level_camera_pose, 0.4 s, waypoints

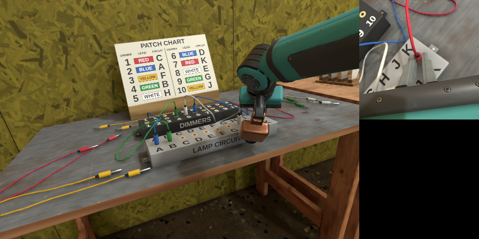R 238 243 605, 26 75 61, 92 0 -39, 12. Camera 312, -4 36 93, 99 11 0
R560561401526575561592500461012

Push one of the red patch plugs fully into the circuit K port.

R560561401525576560592500461022
